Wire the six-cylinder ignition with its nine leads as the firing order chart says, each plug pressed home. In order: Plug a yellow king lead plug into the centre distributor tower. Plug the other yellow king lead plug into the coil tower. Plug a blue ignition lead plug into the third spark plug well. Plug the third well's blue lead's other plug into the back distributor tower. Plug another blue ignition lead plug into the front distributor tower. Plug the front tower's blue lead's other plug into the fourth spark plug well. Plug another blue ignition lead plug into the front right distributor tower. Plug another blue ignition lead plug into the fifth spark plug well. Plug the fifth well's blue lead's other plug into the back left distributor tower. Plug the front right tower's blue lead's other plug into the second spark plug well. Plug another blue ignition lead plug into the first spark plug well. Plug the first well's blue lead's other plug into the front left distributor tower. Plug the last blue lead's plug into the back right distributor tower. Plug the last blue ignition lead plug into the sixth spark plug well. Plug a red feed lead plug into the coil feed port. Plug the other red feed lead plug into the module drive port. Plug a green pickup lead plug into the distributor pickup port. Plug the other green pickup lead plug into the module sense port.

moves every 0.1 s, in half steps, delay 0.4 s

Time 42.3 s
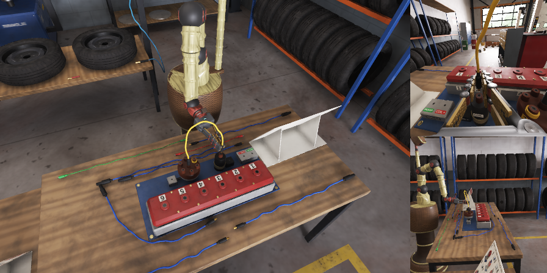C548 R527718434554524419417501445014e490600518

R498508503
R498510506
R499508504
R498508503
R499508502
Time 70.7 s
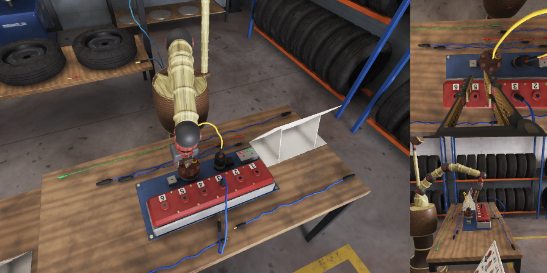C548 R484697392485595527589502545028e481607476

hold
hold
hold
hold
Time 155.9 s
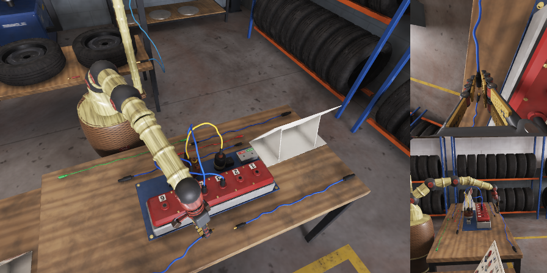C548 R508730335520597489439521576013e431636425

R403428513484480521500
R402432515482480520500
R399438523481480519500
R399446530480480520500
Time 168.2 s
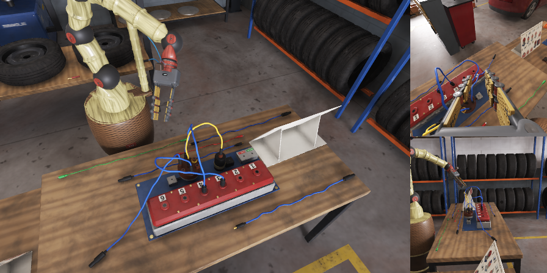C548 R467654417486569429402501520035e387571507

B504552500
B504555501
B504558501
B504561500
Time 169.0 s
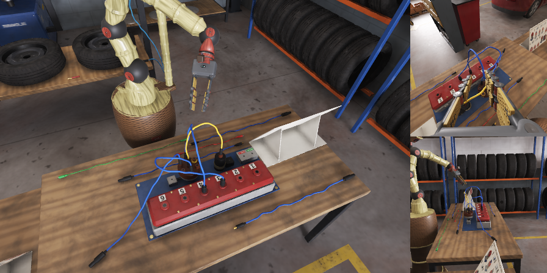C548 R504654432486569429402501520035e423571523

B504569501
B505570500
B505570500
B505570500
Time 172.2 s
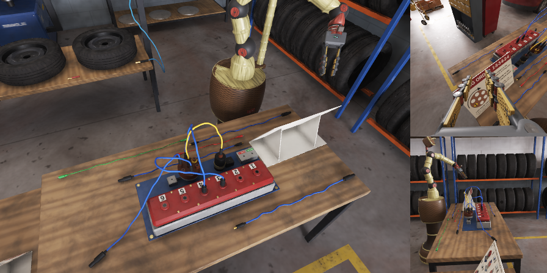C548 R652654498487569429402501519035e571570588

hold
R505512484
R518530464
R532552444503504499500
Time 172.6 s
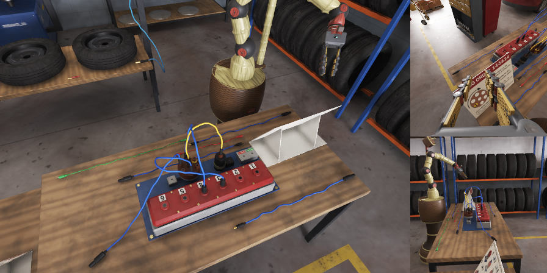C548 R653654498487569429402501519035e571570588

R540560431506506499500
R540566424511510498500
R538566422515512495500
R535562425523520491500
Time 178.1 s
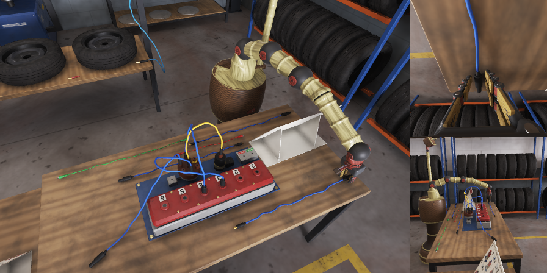C548 R692757417531594515459499591035e620659495

hold
hold
hold
R498494503
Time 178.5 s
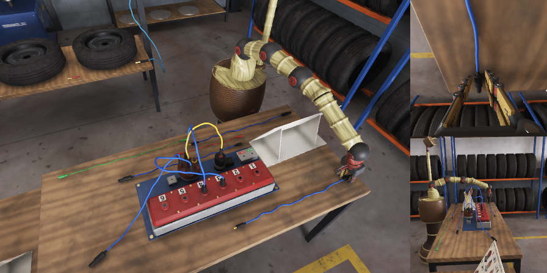C548 R692757418531594515459499591035e620659495

R498494503498500499465
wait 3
R496496502
hold
hold
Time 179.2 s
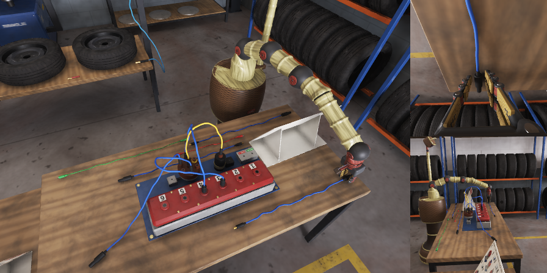C548 R692757418531594514459500591033e620658495

hold
hold
hold
hold
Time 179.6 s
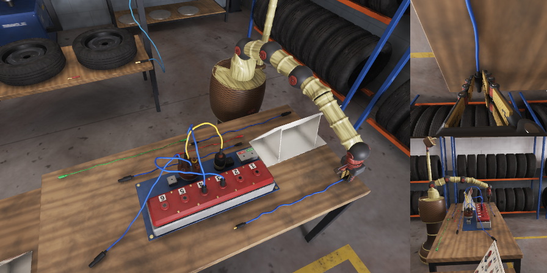C548 R692757418531594514459500591020e620658495

hold
R489472502499504502500
R481446500498512503500
R468418498498528506500
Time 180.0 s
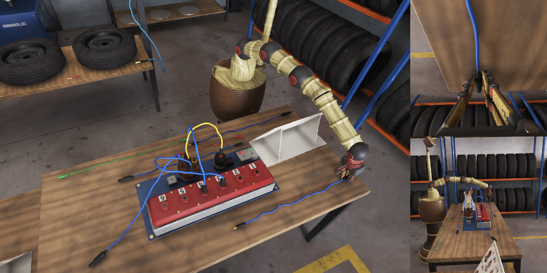C548 R692757418531594514459500591020e620658495

R456414505498542511500
R455420507497552512500
R460432507498554513500
R462448504502556516500
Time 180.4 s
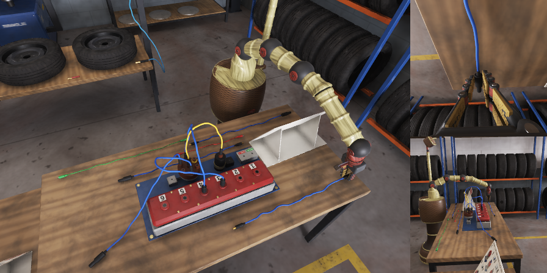C548 R690751417531594511465501594020e619652496

R461456501503556514500
R458460502503556514500
R455460499503554514500
R455462499506554513500
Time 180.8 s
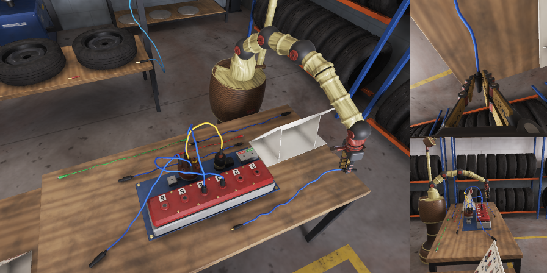C548 R681736418525597499501501600020e615631504

R456464498508556513500
R454466497508556513500
R454470497510556511500
R454470497508556510500
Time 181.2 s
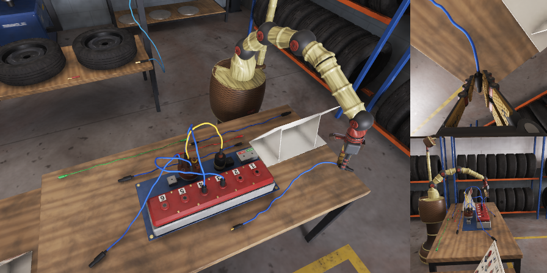C548 R673729418514599493539501592020e613622508

R456470495511554509500
R454472497512554508500
R454474497513556506500
R453474496513556506500
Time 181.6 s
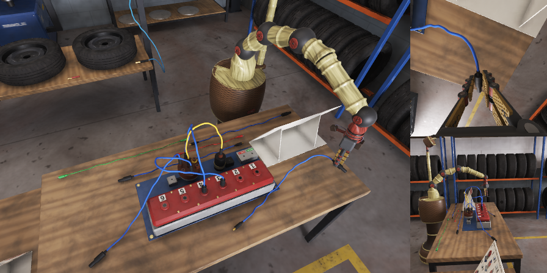C548 R665723417504600496572500569020e612620508

R456474495514554504500
R460476495512550503500
R463480498511544502500
R472484499507532500500
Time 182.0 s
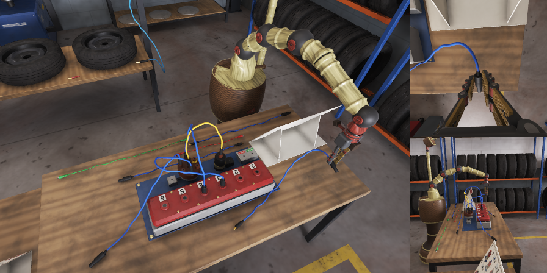C548 R656717416499600503593500536020e610620505

R478488500506522499500
R487492501503512499500
R496494502
hold
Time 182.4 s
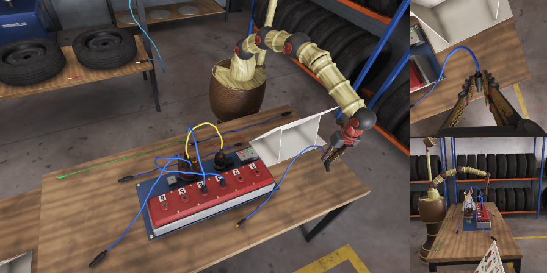C548 R648713415499599512600501503020e606622502

hold
hold
hold
B500496500
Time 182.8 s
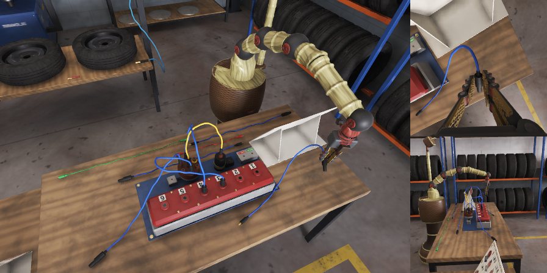C548 R646712414500599513600500495020e604623501

B499490500
B498484500
B498478500
B498472500
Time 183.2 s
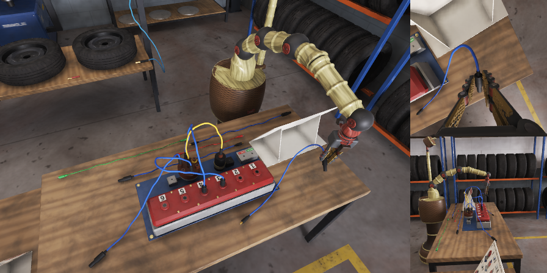C548 R647712414500599513600500496020e604623501

B497466501
B497461501
B496455500
B496450500
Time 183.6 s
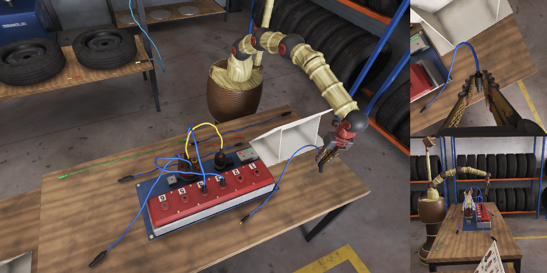C548 R640712412500599513600500496020e599622498

B495445500
B495441500
B494437500
B494434501
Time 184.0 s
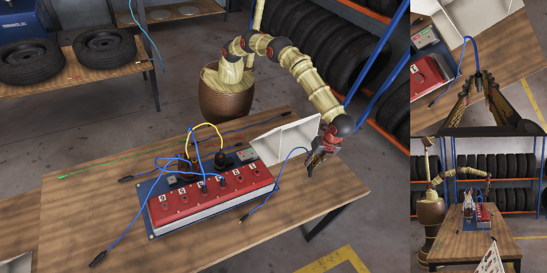C548 R625712405500599513600501496020e584622492

B494431501
B494428500
B494426500
B494424500
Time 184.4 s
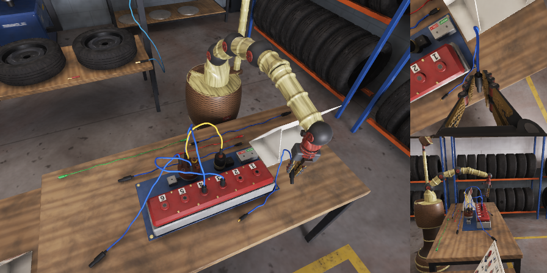C548 R602712396500599513600500496020e562623483

B493423501
B493422501
B493422500
B494422500
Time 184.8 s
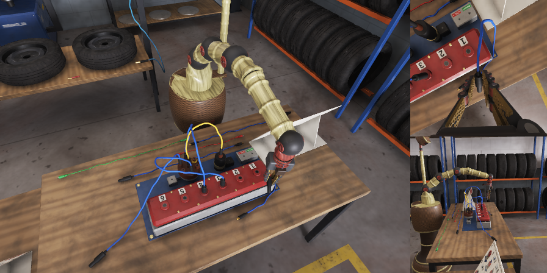C548 R574712384500599513600500496020e535623472

B494424500
B494425501
B493427501
B494429501
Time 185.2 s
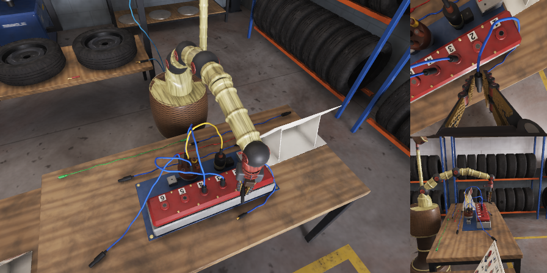C548 R545712372500599513600500496020e506622459

B494433500
B494436500
B495440500
B495443500
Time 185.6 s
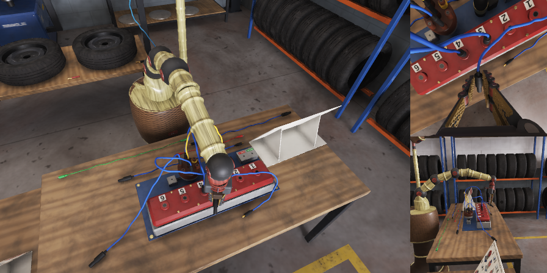C548 R517713360500599513600500496020e477623447

B496448500
B496453501
B497459501
B497464500
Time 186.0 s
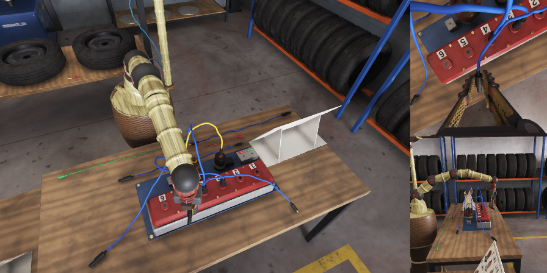C548 R493712349500599513600500496020e453623437

B497470500
B497476500
B498482500
B499488500
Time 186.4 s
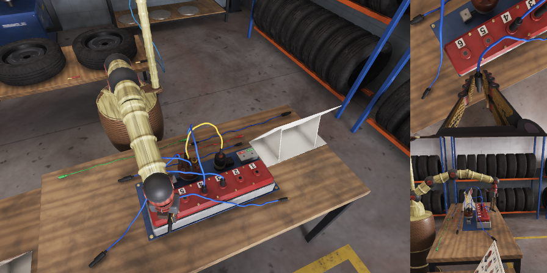C548 R476712342500599513600500496020e435623429

B500494500
hold
hold
hold
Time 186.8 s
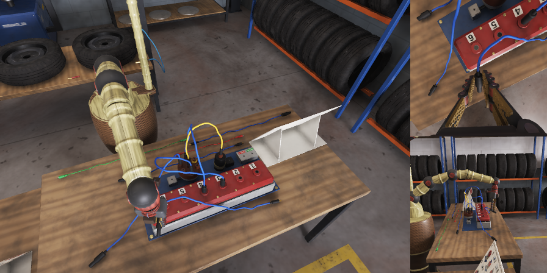C548 R467712339500599513600500496020e425623425

hold
hold
hold
hold
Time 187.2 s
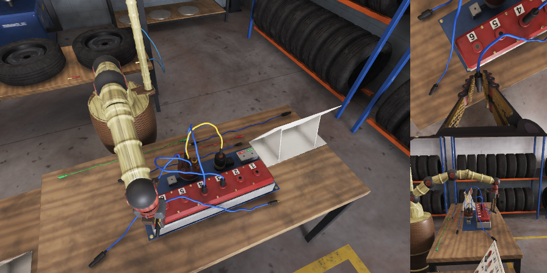C548 R467713338500599513600500496020e423623424

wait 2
R495496511507508500500
R492496516517518499500
R492498519527528496500
R492500519533534493500
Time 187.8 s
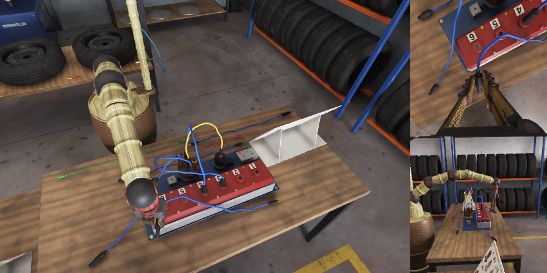C548 R467712338500599513600500496020e423623424

R494500520537536491500
R497498522539538487500
R501500524539538485500
R505500525535538482500
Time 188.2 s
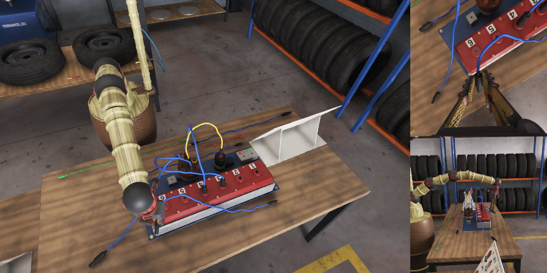C548 R466712340503597523599500485020e423627421

R515500524535536480500
R527500525536534478500
R538498522536530474500
R542494520538526470500
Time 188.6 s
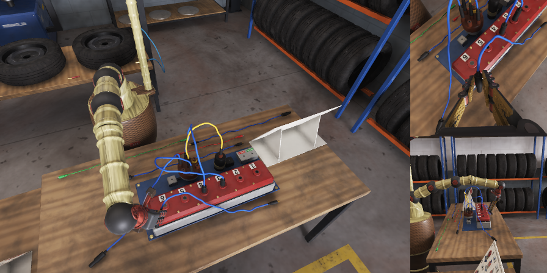C548 R466713344519588544592500460020e418639413

R543488518539522466500
R538482522537520465500
R522474540530516469500
R503468562522514476500
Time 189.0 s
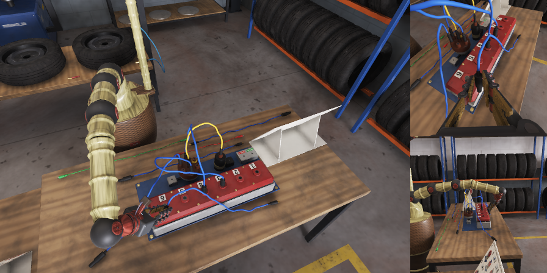C548 R472713348543571557579500439020e413646409

R497480574514508485500
R501508572
R510528554501500498500
R515532531
